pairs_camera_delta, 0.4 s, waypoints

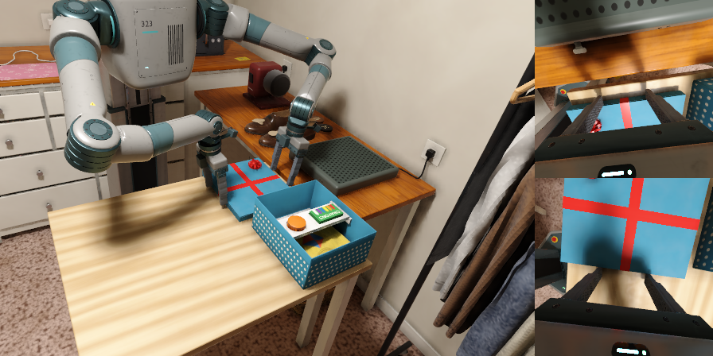R -170 46 1214, 1 78 63, 53 53 -66, 98. L 53 -12 1345, -25 85 47, 53 52 -67, 99. Base. Camera 765, 12 -82 -56

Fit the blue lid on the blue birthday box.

R: position x=+1 y=+6 z=+6 rotation rx=-0.2 ry=-0.3 rz=+0.3 | L: position x=-5 y=+9 z=+3 rotation rx=+0.6 ry=+0.4 rz=-0.6 | base forward=+0 left=+0 turn_left=+0.0
